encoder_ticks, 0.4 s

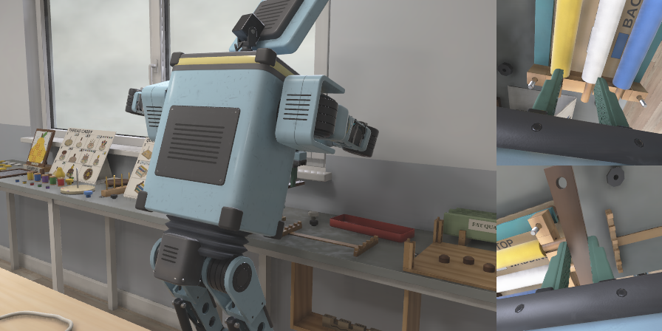R joints 94 2 -82 85 73 -94 -95, 445 71 919, 1 4 -100, -7 -100 -4, 23. L joints 121 72 -112 119 -93 78 -45, 401 364 932, 0 0 -100, -100 3 0, 40. Torso joints 458. Base. Camera -1101 -873 1274, 80 58 -16, 59 -81 1
3116,2073,1115,3016,2879,984,968,23,3422,2871,768,3405,988,2931,1537,40,458,0,0,2048

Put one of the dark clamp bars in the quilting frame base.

3112,2025,1105,2988,2872,990,938,0,3423,2872,768,3405,988,2931,1537,40,458,0,0,2048
